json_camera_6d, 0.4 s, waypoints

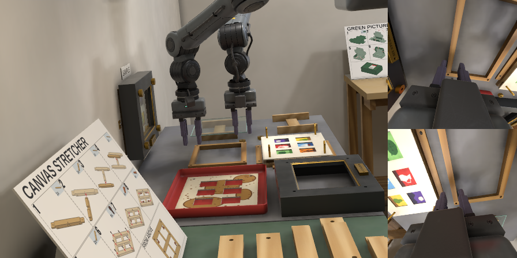R 151 2 1754, 10 97 22, -99 8 11, 30. L -4 33 1683, 10 97 22, 99 -8 -12, 30. Base. Camera 1349, -10 -97 -22
{"right": {"position": [0.151, 0.002, 1.754], "rotation": [-0.088, 0.226, -0.970, -0.991, 0.076, 0.108], "gripper": 0.030}, "left": {"position": [-0.004, 0.033, 1.683], "rotation": [0.099, -0.231, 0.968, 0.990, -0.077, -0.119], "gripper": 0.030}, "base": [0.000, 0.000, 0.000]}

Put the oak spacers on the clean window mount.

{"right": {"position": [0.154, 0.057, 1.765], "rotation": [-0.088, 0.224, -0.971, -0.992, 0.073, 0.107], "gripper": 0.030}, "left": {"position": [-0.003, 0.088, 1.696], "rotation": [0.090, -0.228, 0.970, 0.991, -0.074, -0.109], "gripper": 0.030}, "base": [0.000, 0.000, 0.000]}
